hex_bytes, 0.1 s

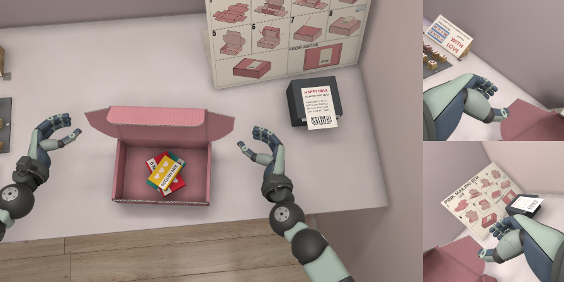R 94 810 226, -73 24 64, 68 28 67, 40, tips 13 13 105, 18 66 105, 4 65 105, -10 67 103. L -314 814 257, 76 25 60, 65 -28 -71, 41, tips 13 -13 104, 17 -66 105, 4 -66 105, -10 -66 102. Base. Camera 1785, 1 97 26, 100 -1 0

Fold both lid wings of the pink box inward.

82983484380080080081880080080080080080080080080080080080080882F86D800800800801800800800800800800800800800800800800800800800
